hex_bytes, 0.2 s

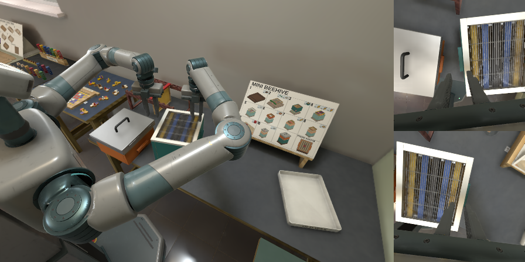R 7 600 689, 0 100 0, 99 0 -16, 25. L -211 603 720, 0 100 0, 99 0 -16, 37. Base. Camera 902, 1 71 71, 100 -1 0

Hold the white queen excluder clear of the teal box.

7FA7FE7FC800800800CDF7FA7FE7FD800800800B64901890773
